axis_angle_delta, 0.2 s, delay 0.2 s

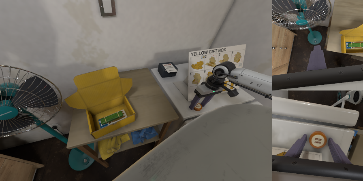R 234 -553 863, 0 0 -100, 30 95 0, 72. L 442 210 1195, 37 0 -93, 0 -100 0, 0. Base. Head -33 46. Camera 137 -44 1368, 58 -38 -72, -55 -84 0

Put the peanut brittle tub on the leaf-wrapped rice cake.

right position: 0.0 0.0 0.0; rotation: -0.31 -0.95 -0.09 0.1; gripper: 6.7
left position: 0.0 0.0 0.0; gripper: 0.0
head: -0.1 0.0
